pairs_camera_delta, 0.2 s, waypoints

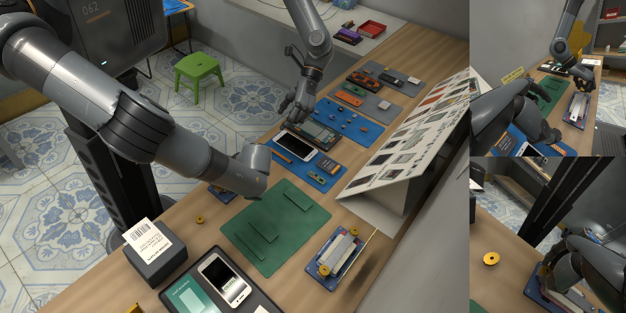R -47 86 942, -5 65 76, -74 -54 41, 17, tips 15 31 123, 25 65 124, 6 65 124, -13 42 57. L 150 -116 953, -48 61 63, -9 -75 66, 38, tips 17 -9 124, 27 -83 125, 6 -44 75, -13 -40 67. Base. Camera 819, 2 -66 -75

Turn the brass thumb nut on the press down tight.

R: position x=-1 y=-2 z=+0 rotation rx=-0.4 ry=+13.9 rz=+15.7 grip=-14 thumb thumb_x=+6 thumb_y=+30 thumb_z=-12 index index_x=-1 index_y=-16 index_z=-6 middle middle_x=+0 middle_y=-15 middle_z=-6 ring ring_x=+0 ring_y=-1 ring_z=+1 | L: position x=-1 y=-1 z=+0 thumb thumb_x=+0 thumb_y=+0 thumb_z=+0 index index_x=+0 index_y=+0 index_z=+0 middle middle_x=+0 middle_y=+0 middle_z=+0 ring ring_x=+0 ring_y=+0 ring_z=+0 | base forward=+0 left=+0 turn_left=+0.0
